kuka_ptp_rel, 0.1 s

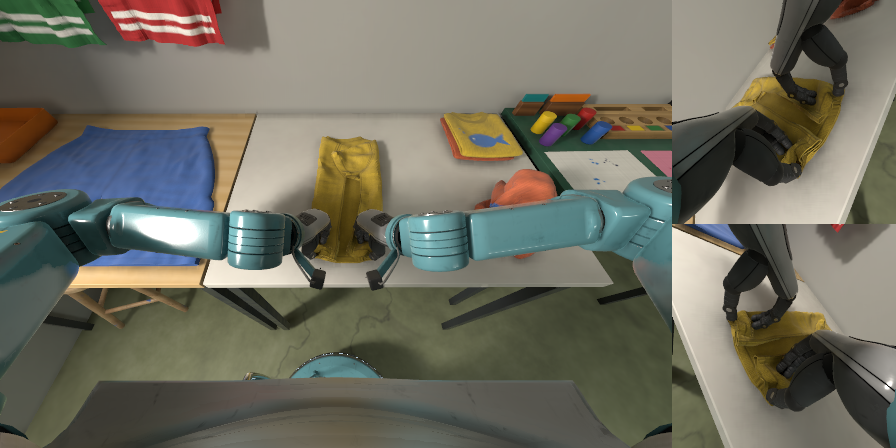R joints 83 39 -96 136 29 -79 77, 410 -70 798, 1 0 -100, 91 42 1, 28, tips 15 25 124, 21 68 125, 4 68 125. L joints 77 33 -90 133 29 -85 74, 411 42 798, 0 0 -100, -91 42 0, 26, tips 15 -26 125, 21 -67 125, 4 -67 125. Torso joints 203. Base. Head 0 57. Camera 183 0 1242, 54 0 -84, 0 -100 0

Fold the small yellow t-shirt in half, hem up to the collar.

R: PTP_REL {A1 0.04, A2 -0.12, A3 0.08, A4 -0.26, A5 0.13, A6 0.10, A7 -0.11}
R: GRIP(21.1)
R: SET_thumb({thumb_x 0.0, thumb_y 1.1, thumb_z 0.1})
R: SET_index({index_x 0.0, index_y -1.2, index_z 0.0})
R: SET_middle({middle_x 0.0, middle_y -1.2, middle_z 0.0})
L: PTP_REL {A1 0.03, A2 -0.12, A3 0.06, A4 -0.22, A5 0.08, A6 0.07, A7 -0.08}
L: GRIP(17.3)
L: SET_thumb({thumb_x 0.0, thumb_y -1.4, thumb_z 0.0})
L: SET_index({index_x 0.0, index_y 1.5, index_z 0.0})
L: SET_middle({middle_x 0.0, middle_y 1.9, middle_z -0.2})
